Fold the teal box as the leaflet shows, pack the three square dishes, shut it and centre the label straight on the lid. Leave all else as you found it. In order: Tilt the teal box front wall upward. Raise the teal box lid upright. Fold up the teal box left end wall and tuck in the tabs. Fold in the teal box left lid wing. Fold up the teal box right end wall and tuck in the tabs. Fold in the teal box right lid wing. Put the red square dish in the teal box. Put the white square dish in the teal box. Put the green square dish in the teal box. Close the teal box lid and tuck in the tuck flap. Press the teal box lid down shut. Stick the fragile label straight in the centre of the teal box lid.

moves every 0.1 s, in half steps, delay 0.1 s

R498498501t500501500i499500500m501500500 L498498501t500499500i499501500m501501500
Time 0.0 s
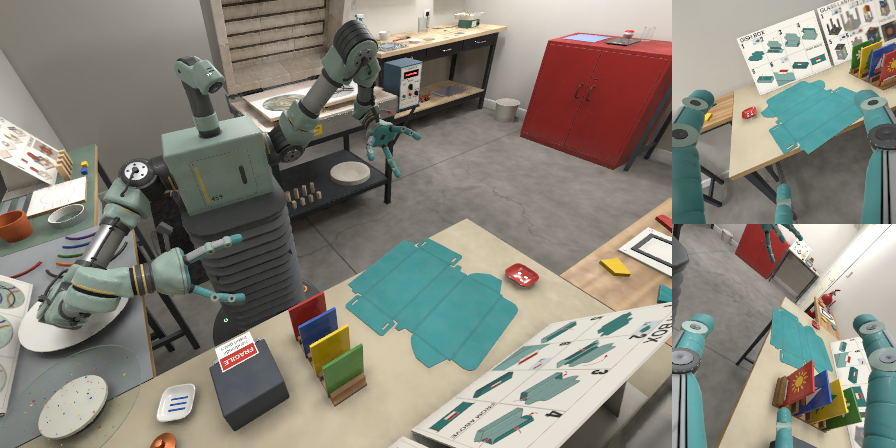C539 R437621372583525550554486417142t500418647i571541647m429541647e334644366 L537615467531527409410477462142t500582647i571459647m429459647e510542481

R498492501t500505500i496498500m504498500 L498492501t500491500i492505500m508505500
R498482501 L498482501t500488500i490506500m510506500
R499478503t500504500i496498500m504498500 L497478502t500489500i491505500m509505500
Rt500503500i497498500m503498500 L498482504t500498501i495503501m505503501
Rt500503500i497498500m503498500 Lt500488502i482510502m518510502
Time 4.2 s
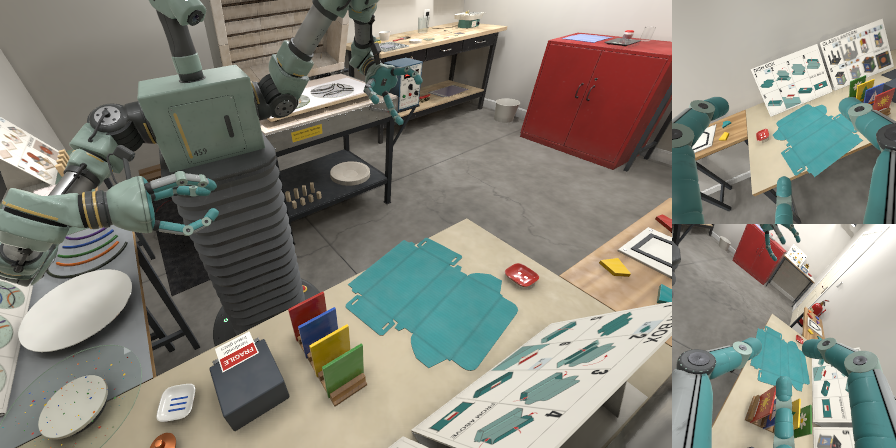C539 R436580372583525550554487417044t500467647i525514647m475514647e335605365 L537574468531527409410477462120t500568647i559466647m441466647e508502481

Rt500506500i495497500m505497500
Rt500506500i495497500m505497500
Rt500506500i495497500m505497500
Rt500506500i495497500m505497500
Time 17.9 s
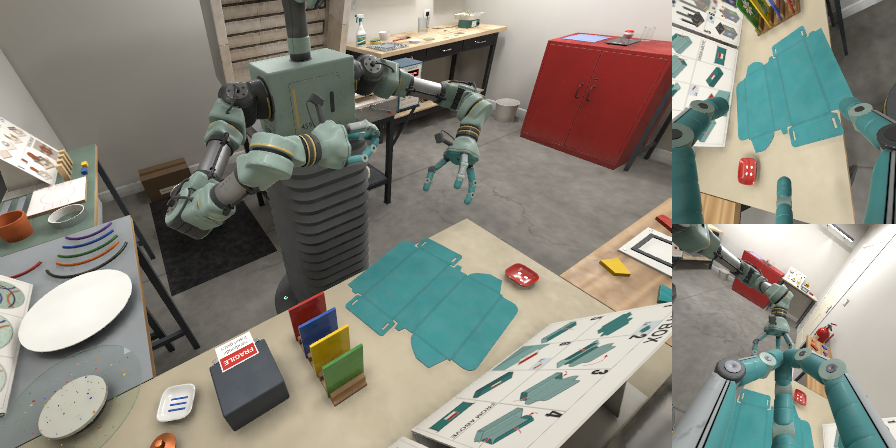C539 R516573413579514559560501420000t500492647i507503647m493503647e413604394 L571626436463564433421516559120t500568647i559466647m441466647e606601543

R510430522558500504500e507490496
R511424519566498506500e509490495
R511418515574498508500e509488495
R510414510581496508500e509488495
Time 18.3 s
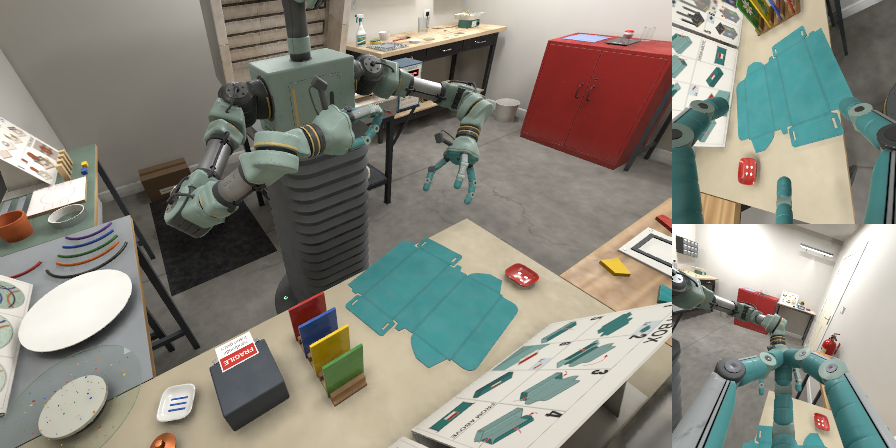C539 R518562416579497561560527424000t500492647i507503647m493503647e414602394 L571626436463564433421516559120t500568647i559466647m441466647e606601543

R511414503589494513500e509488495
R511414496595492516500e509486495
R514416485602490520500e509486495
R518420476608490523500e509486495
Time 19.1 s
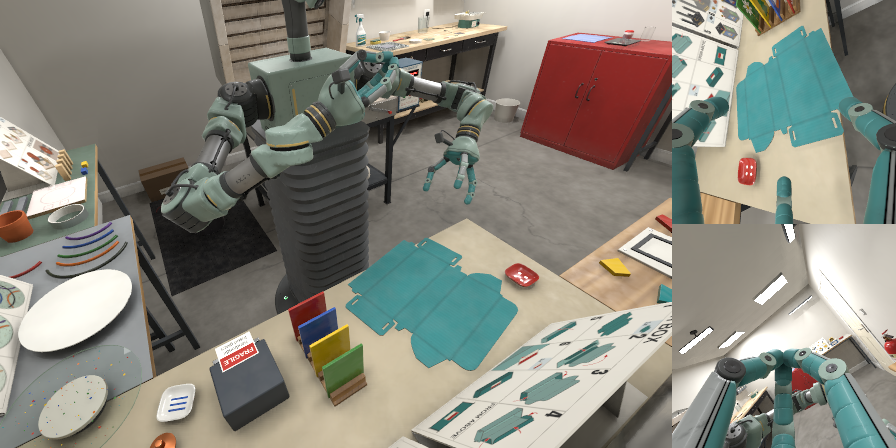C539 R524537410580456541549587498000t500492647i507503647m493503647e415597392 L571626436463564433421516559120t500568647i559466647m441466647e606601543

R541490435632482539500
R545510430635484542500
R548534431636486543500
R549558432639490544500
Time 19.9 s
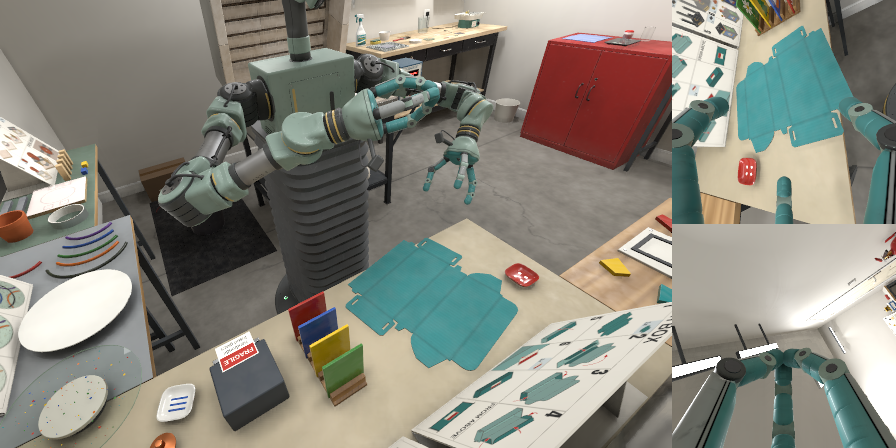C539 R539548388596474491514519597000t500492647i507503647m493503647e417591390 L571626436463564433421516559120t500568647i559466647m441466647e606601543

R504646470608522555500e500476496
R490650478597528555500e504470495
R473648486585532555500e500470496
R459642489573538555500e500476496
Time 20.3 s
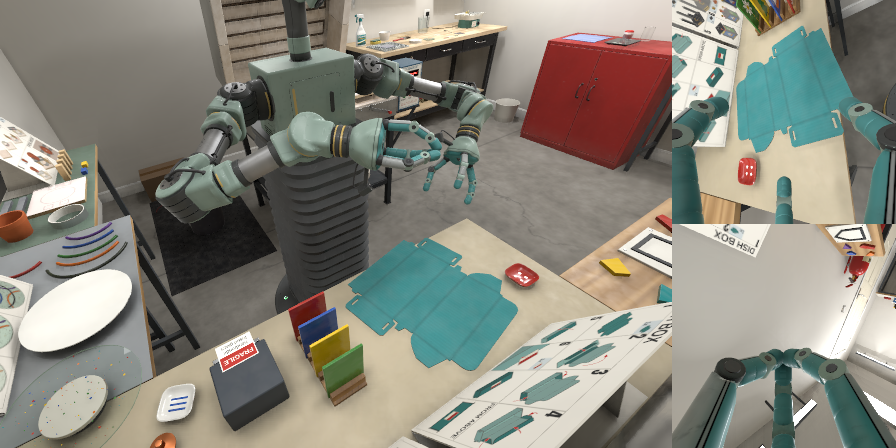C539 R540572383596512476527468591000t500492647i507503647m493503647e417588390 L571626436463564433421516559120t500568647i559466647m441466647e606601543

R447634492562540554500e502478496
R437622495552540553500e505480497
R429614497544538551500e503482498
R424600500537538548500e503484498
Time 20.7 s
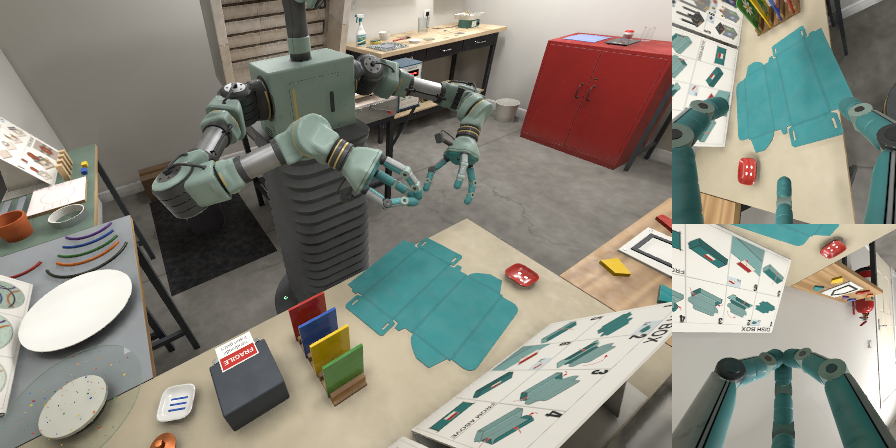C539 R533592382584543468551452571000t500492647i507503647m493503647e417585389 L571626436463564433421516559120t500568647i559466647m441466647e606601543

R421590500529536546500e506486499
R420578502523536544500e501488497
R422564501519534540500m505496497e503490498
R425554502515530538500e503488498
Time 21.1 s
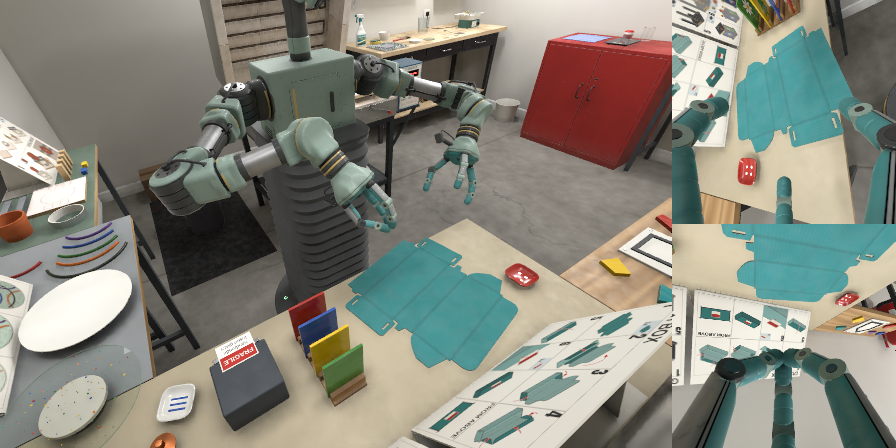C539 R521608381564568464575457550000t500492647i507503647m493503647e416583389 L571626436463564433421516559120t500568647i559466647m441466647e606601543

R429544502510528533500e503490498
R434538501508524530500e502494499
R440528500504522528500e506496499
R447522501502518524500
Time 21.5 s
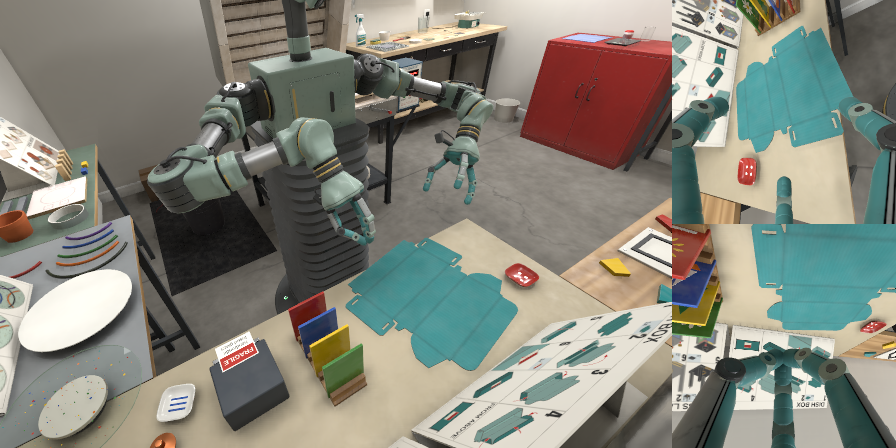C539 R509617381542582460589470534000t500492647i507503647m493503647e416581389 L571626436463564433421516559120t500568647i559466647m441466647e606601543

R454516501502516520500
R463512500502512515500
R469508499500510512500e504498500
R477504500501508509500e507502500
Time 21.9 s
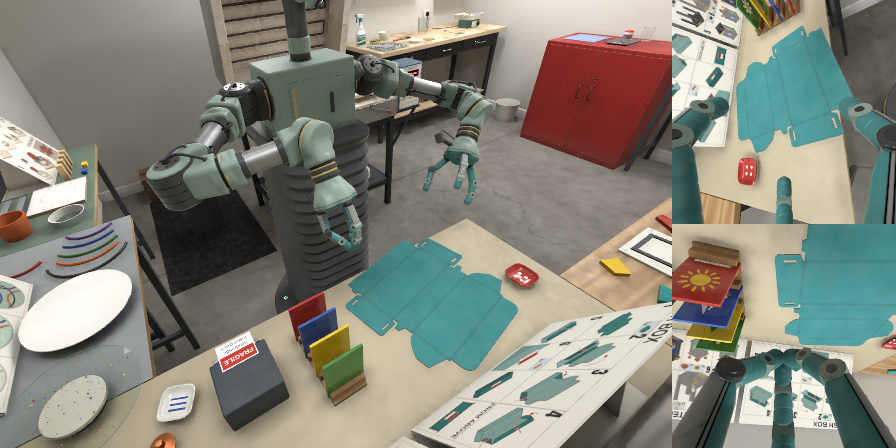C539 R502620381530586458594480526000t500492647i507503647m493503647e416580389 L571626436463564433421516559120t500568647i559466647m441466647e606601543

R484502500
hold
hold
hold
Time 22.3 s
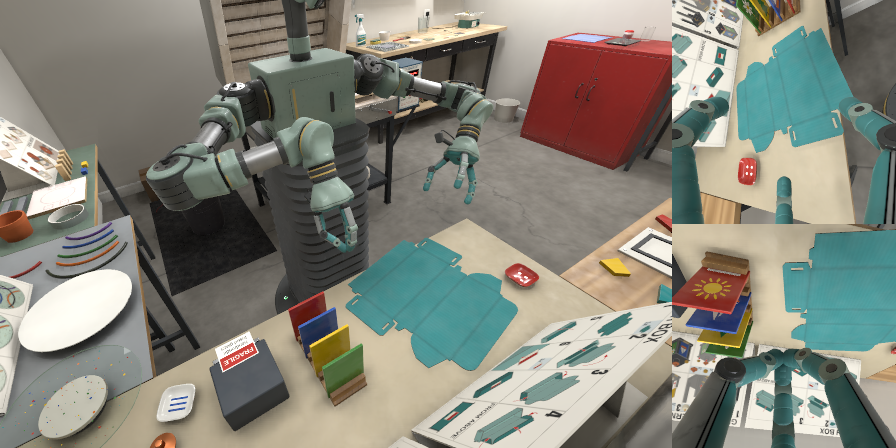C539 R499621380526587458596482523000t500492647i507503647m493503647e416580389 L571626436463564433421516559120t500568647i559466647m441466647e606601543

Rm505497497
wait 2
R517528481498494501500 L496520472500494500500
R537556460498490501500 L495544443500488500500
R555584440498486501500 L494566418500484500500
R561596430500484500500 L496574405500480500500
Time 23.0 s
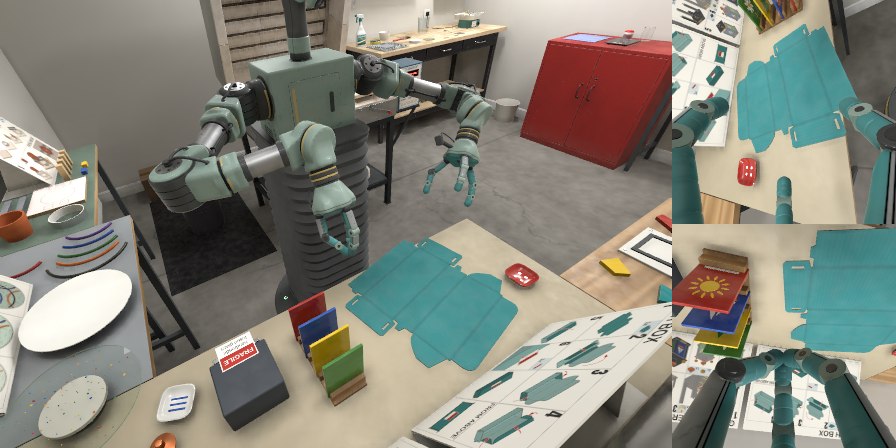C539 R501624379527587458595483525000t500492647i507503647m493503647e417583389 L571628433464564432419516557120t500568647i559466647m441466647e606603541

R565598428500484500500 L495574404500480500500
R563598429499484498500 L494574406500478500500
R563596429497484499500 L494574406499480498500
R563596429497484499500 L495570412499480498500
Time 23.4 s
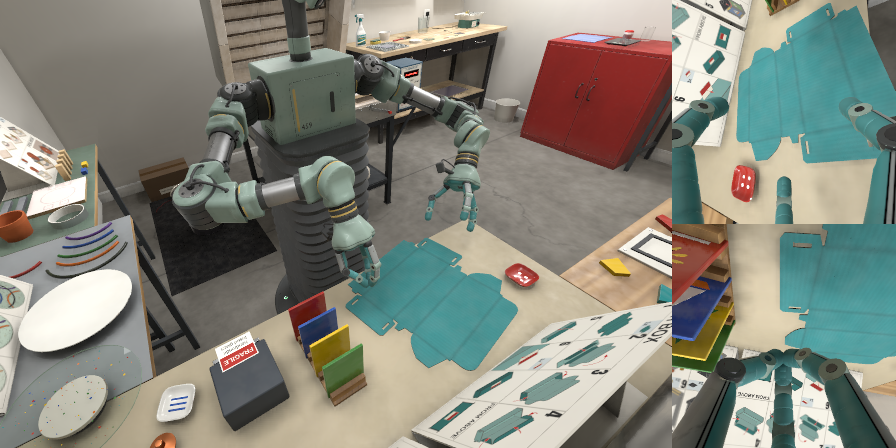C539 R511639367529587461593484533000t500492647i507503647m493503647e424595391 L571640418471564429414515549120t500568647i559466647m441466647e602614528

R563596429497482499500 L495552436
R560594433499484498500 L497528463
R544568452499488498500
R526538473 L499500498500498500500
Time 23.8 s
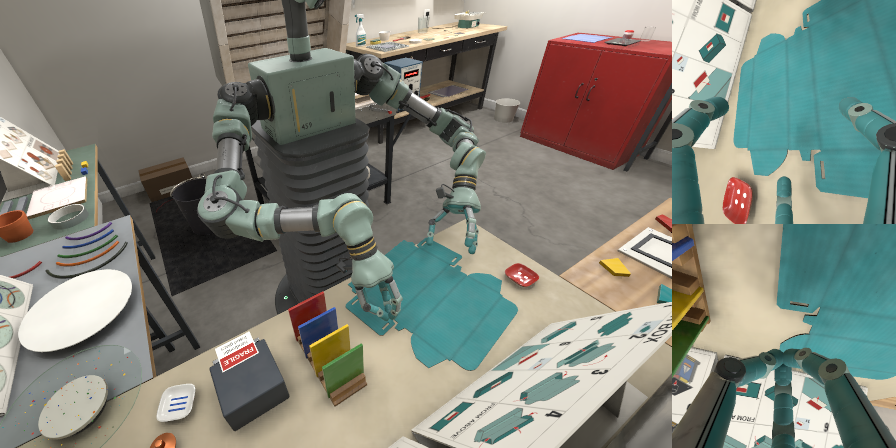C539 R522655356532587463590484541000t500492647i507503647m493503647e433604394 L571650406477564427410516542120t500568647i559466647m441466647e596621518

R508512491
hold
hold
hold
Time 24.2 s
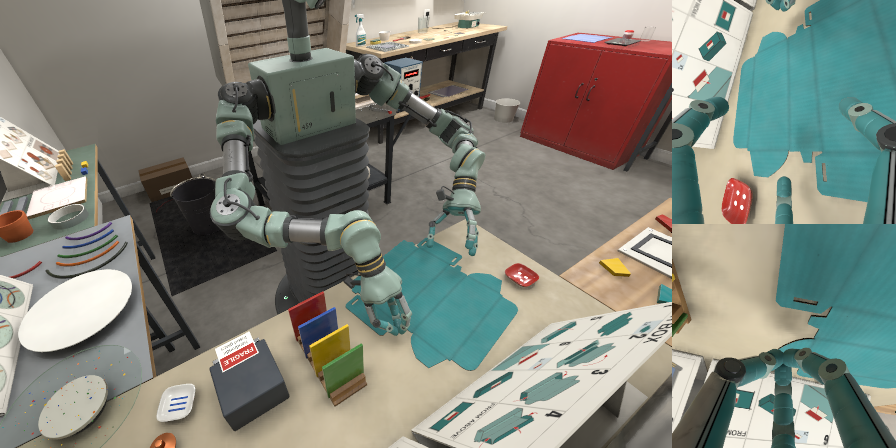C539 R525660353534587464589484543000t500492647i507503647m493503647e437606395 L571650406478564427410516541120t500568647i559466647m441466647e596621518

hold
hold
R499496503
R501496502
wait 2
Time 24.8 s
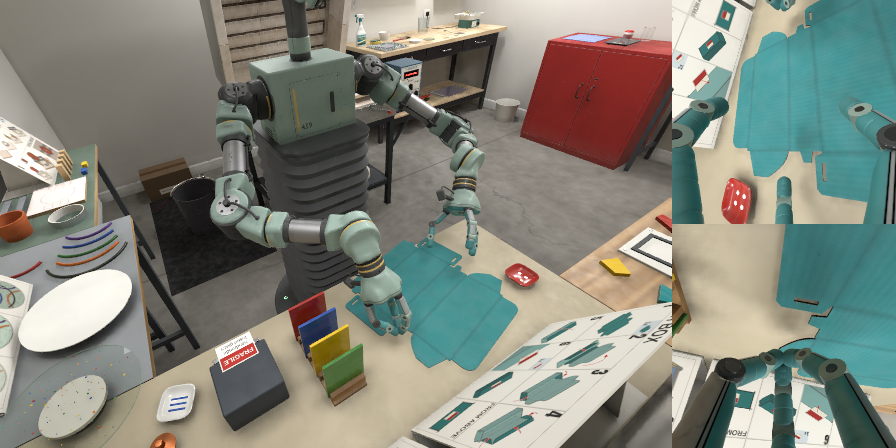C539 R525660353534587464589483543000t500492647i507503647m493503647e437606395 L571650406478564427410516541120t500568647i559466647m441466647e596621518

hold
hold
R496516505 L497518502
R494536506 L496540505
R492554507i496497497 L492560507
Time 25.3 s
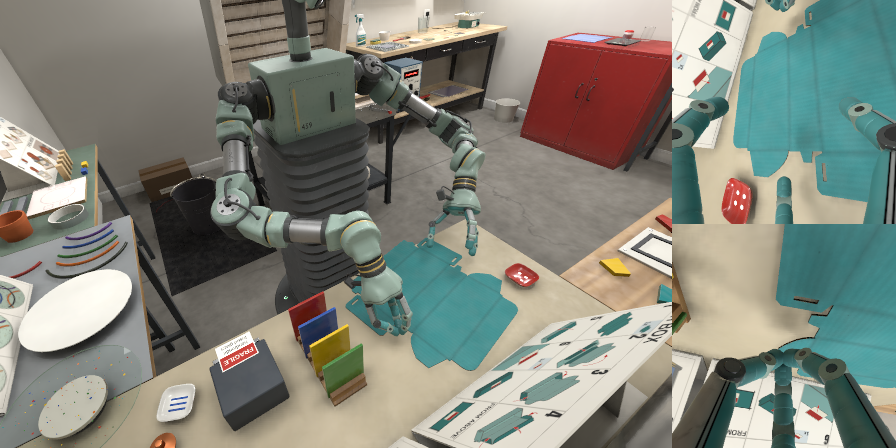C539 R525660353534587464589483543000t500492647i507503647m493503647e438606395 L571650406478564427410516541120t500568647i559466647m441466647e596621518

R490558510 L491562508
R482542517 L484546516
R473524529m505496497 L475526524
R462508543t500503498 L472508528
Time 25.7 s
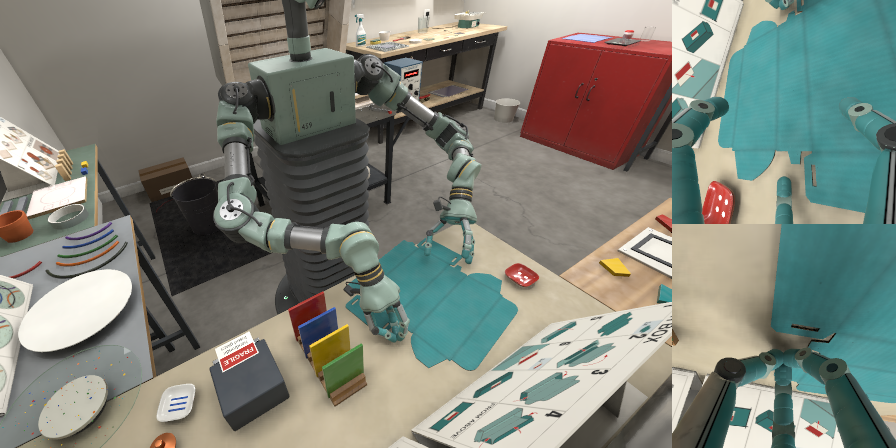C539 R524668354534587464589483543000t500492647i507503646m494503647e437611397 L570660407478564427410515541120t500568647i559466647m441466647e593626520

R452504556t500507496i490494494m511493494 L472504528
R447504563t500518489i477487483m523486482 L476502523
R443504565t500526482i468481470m533481469 L480502521m495503500
R441504566t500527481i467481469m534481467 L480500521
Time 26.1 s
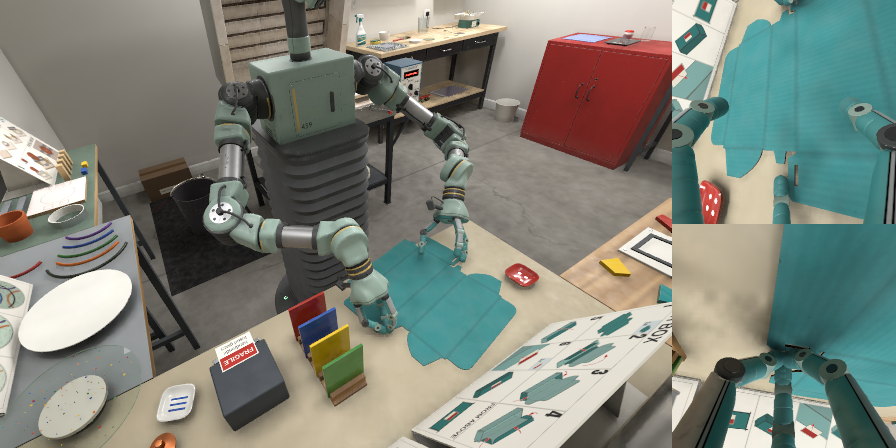C539 R519669360534586463589483543000t500492646i505503646m494503647e429613397 L567661410478564427410516541119t500568647i559466647m445464647e593627523

R442502568m534481468 L480500521m494504500
R441502569 L480502521m493504499
R444502567 L482502520m492504499
R457502550 L486502515m491504499
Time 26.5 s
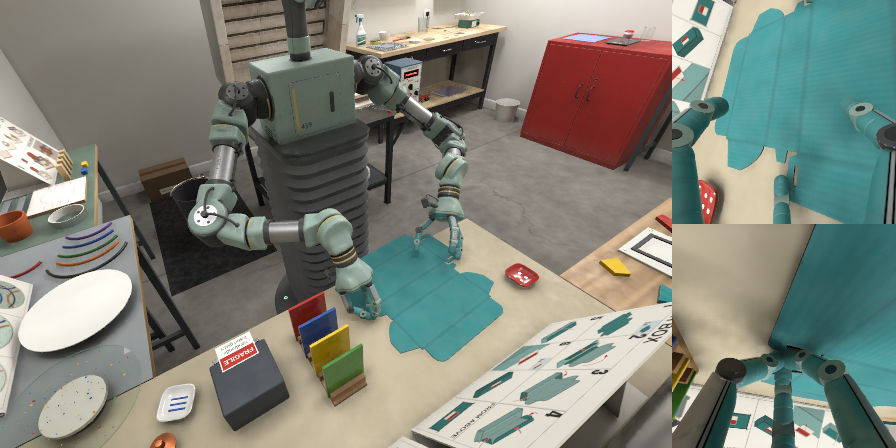C539 R510669370534586463589483543000t500494645i504503645m494502646e420614398 L564661413478564426410517541119t500568647i559466647m445464647e592628525

Rt500520487i473483477m529484476 Lm491504499
Rt500514491i480487485m521488484 Lm490504499
Rt500508495i488491492m514492491 Lm490504499
Rt500501499i497496498m505497497 Lm489504499
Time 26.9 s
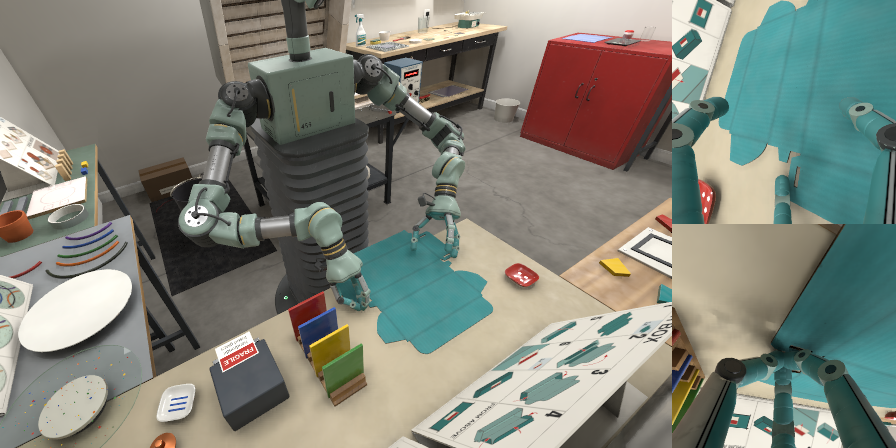C539 R505669376535586463589483543000t500494645i504503646m494502647e415615399 L562660415478564426410517541119t500568647i559466647m444465647e592628526

Rt500500499i498497498m504497497
R498500501m504497497 L498498504m488504498
R512482493502496503500 L498476501500500504500
R528466488507494508500t500506497i492494495m510494494 L497452506499502505500m488504498
R545462494512486516500t500502499i497497498m505497497 L483448538494506510500
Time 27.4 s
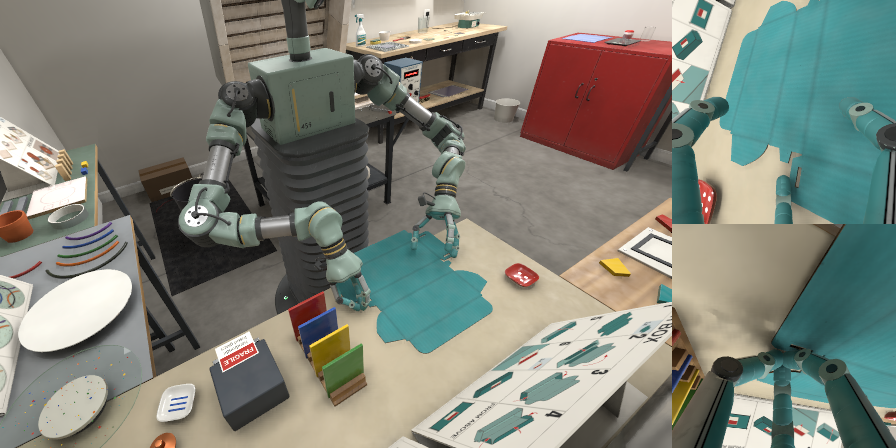C539 R505669376534587464588483544000t500491646i505503646m493502647e415615399 L562660415478564426410517541120t500568647i559466647m441467647e592628526

R555470512518482522500t500498501i502500501m500500501 L465458578491512512500m500499500e514486573
R557484527522476529500t500500501 L449478615488516516500m507497501
R556490537524476530500 L438488633487518517500m508497501
R556492537525474532500t500503500i499500500m501500499 L436492637487518517500
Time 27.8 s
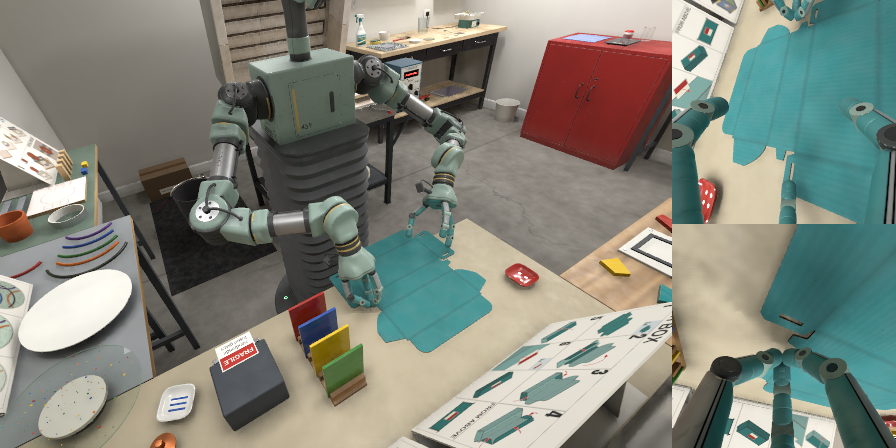C539 R512665376529591471587487548001t500489646i507502646m492502647e426609395 L559654421473561426411514544124t500568647i559466647m434469646e595626534

R556494537525474532500t500503500i498500500 L435496635485516518500
R555496535525474532500t500504499m502499499 L433514627482514520500
R555496535524474530500t500502498i496498497m505497497 L433534615475510521500
R558496536524474530500t500502498i496497497 L441560581479506515500
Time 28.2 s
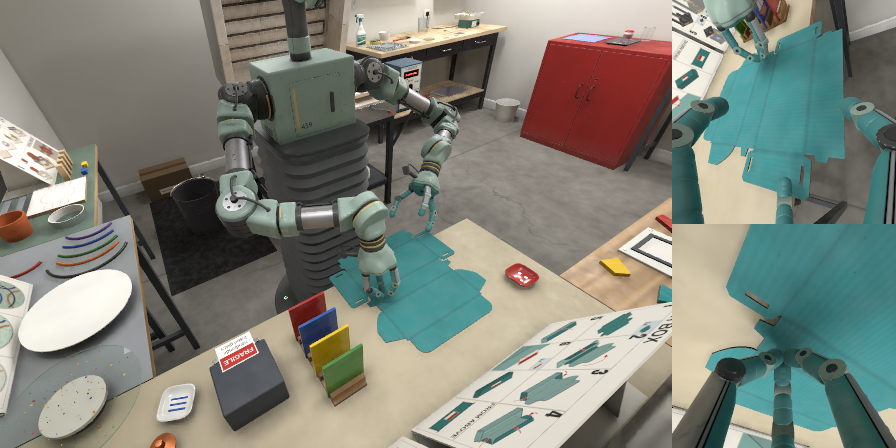C539 R521665383514598489580495560001t500491647i507504647m492503647e443604395 L548653444460551424415509551121t500568647i559466647m440466646e595621555

R555498535523476528500t500502498m505496497 L451572543
R542510529518482522500 L448558498493502504500
R524526518 L436536465
R510540510 L425512446
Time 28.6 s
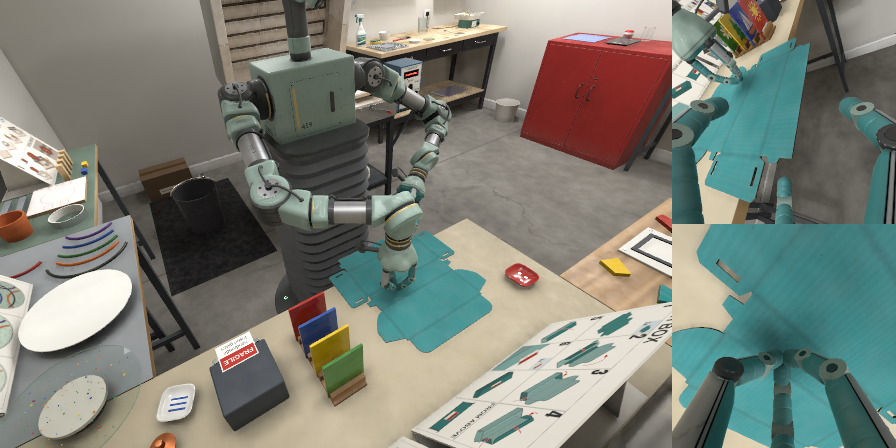C539 R530665388499600502572499569000t500491646i506503646m493502647e460601399 L540663453455541421415508553121t500568647i559466647m440466646e590624564

R503544505 L420494442
R500532504 L442460455
Rt500507496i490495494m510495494 L467426471
Rt500518490i478488484m522488484 L494400478m501500500
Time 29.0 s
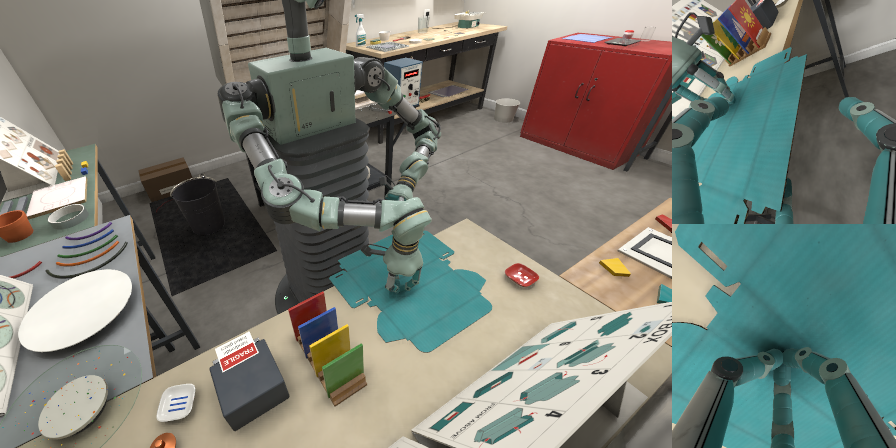C539 R532669389497600504571499571000t500491646i507502646m494501646e465602402 L529663445454540421416508553121t500568647i559466647m440466646e581638557

R498526504t500527482i468483471m532483471 L508388474503502498500
Rt500527482i468483471m533483470 L514388464507506496500m503499501
L520390454511510491500
L524398442513512490500m504499501
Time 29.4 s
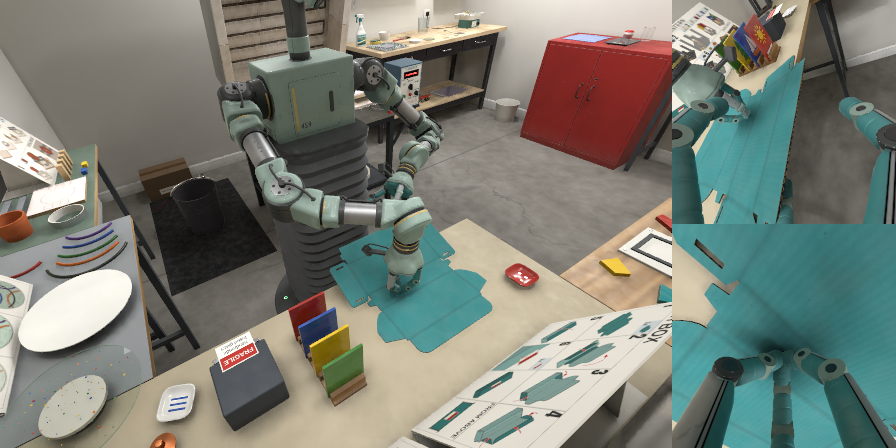C539 R532669389497600503571500571000t500492645i505501645m495501645e465602402 L529648442454542422416507554122t500568647i559466647m439466646e584636550

Rt500526483 L533406433513512490500m505500501
Rm533483471 L536414423513512490500
L538422422511512491500m505500501
L528442440508510493500m505500501
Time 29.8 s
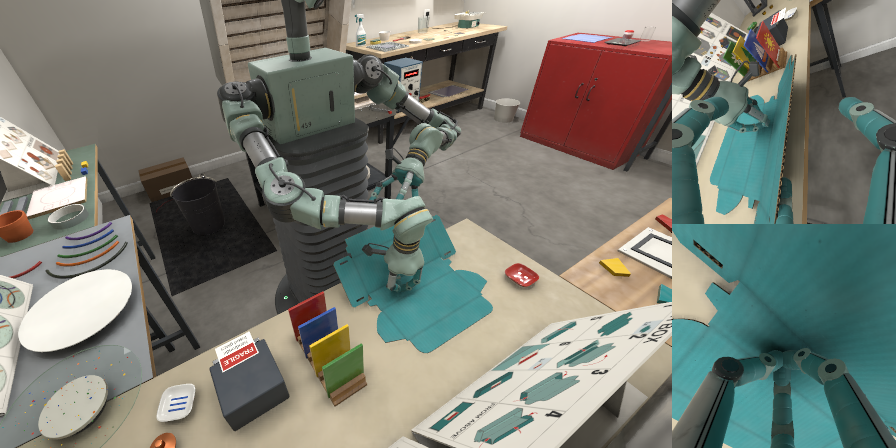C539 R532668389497600503571500571000t500493645i505501645m495501645e466602402 L533634433452549427419507559121t500568647i559466647m439466646e594627534

L513468467m506499501
L492506509
L474538543m507499501
L464562565m507499501e475544565
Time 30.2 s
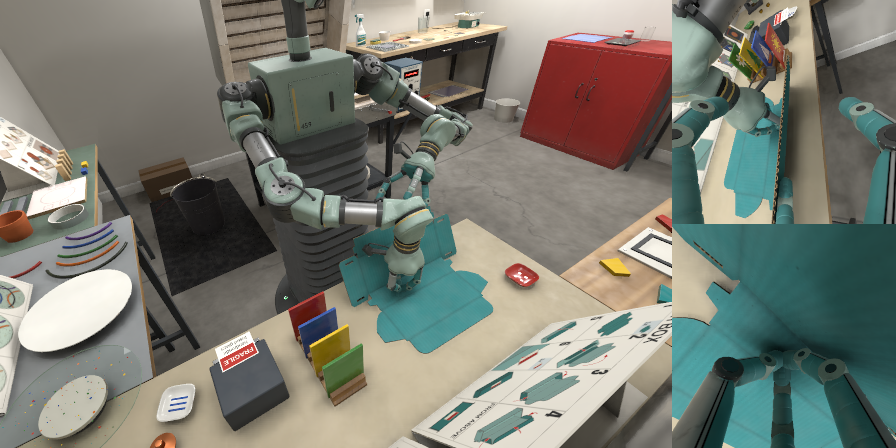C539 R532668389497600503571500571000t500493645i505501645m495501645e466602402 L536628426450553431422507562121t500568647i559466647m439467646e597621525

L458574571498498501500
L460584567493494504500
R492528507502502499500 L467594559490490506500m501499500
R490508510499514498500 L474602547490492506500m500499500
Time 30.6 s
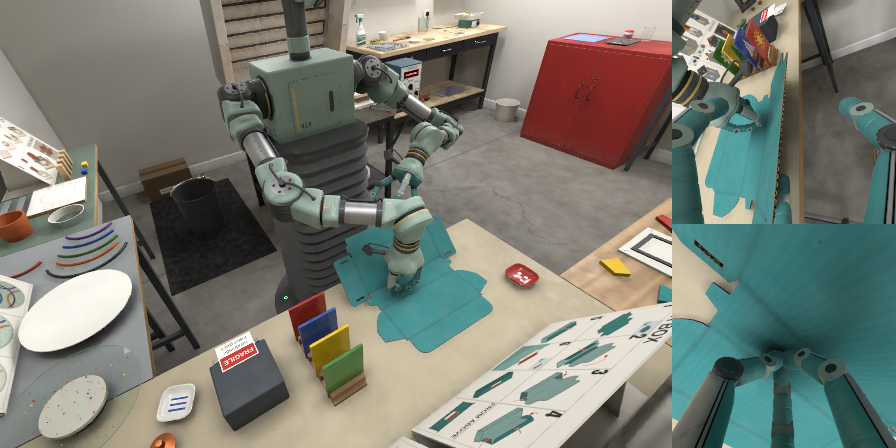C539 R532668389497600503571500571000t500493645i505501645m495501645e466602402 L531638437451552430421507561118t500568647i559466647m445466647e593628536

R487486517496528498500 L482608536491494505500m499499500
R484462523494540497500 L488610523490492506500m498499500
R481442527494546497500 L491606517486488508500m497499500
R476436535494550497500m533483470 L494578513m497500499
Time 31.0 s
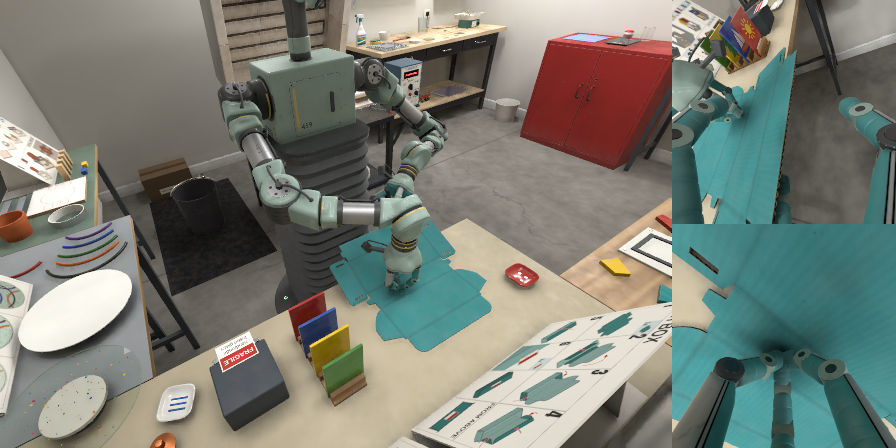C539 R531668391498600502578500563000t500493645i505502645m495501646e463602401 L528655442452546425418508557118t500568647i559466647m445466647e584636550

R472446547496550498500m533482469
R467460554499550498500
R466468557500550500500 L498504501m499500500
R465472555500550500500
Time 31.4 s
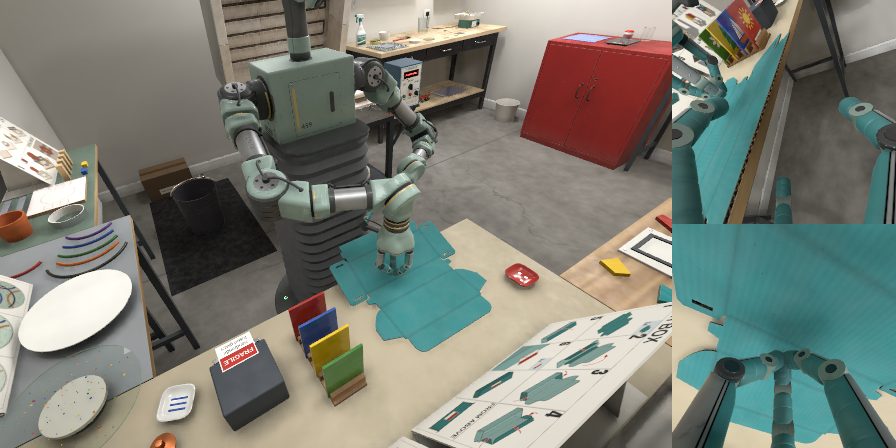C539 R528659397500600499591500541000t500493645i505502645m495501646e457596397 L528664444454541421416508553120t500568647i559466647m442466647e579640556

R465480555501550502500m533483469
R468504549500548500500t500520487i475485478m528486477
R473532541502546499500t500514491i482489486m521491485
R481550527502534499500t500507495i490493492m513495492
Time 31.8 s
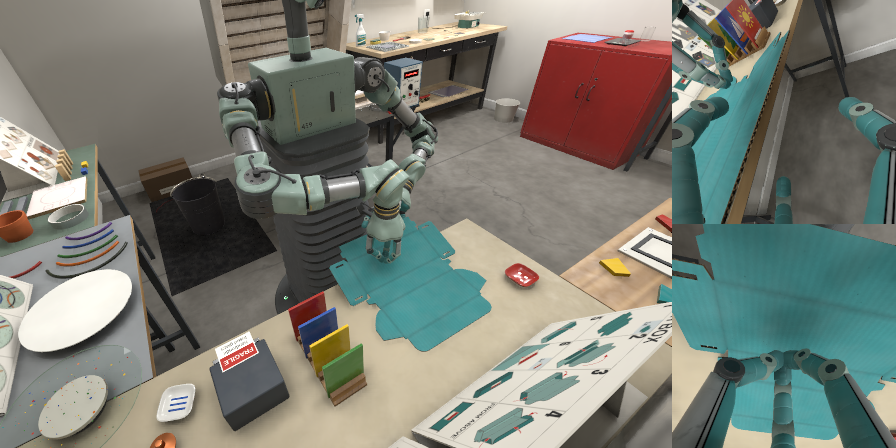C539 R523656405500600499599500515000t500493645i505502645m495502646e454591394 L528665444454541421416508553120t500568647i559466647m441466647e579640556

R490556515t500501499i498498498m505500498
R494554506t500500499i499499498m503501498
R497552502
R497550502m504500498
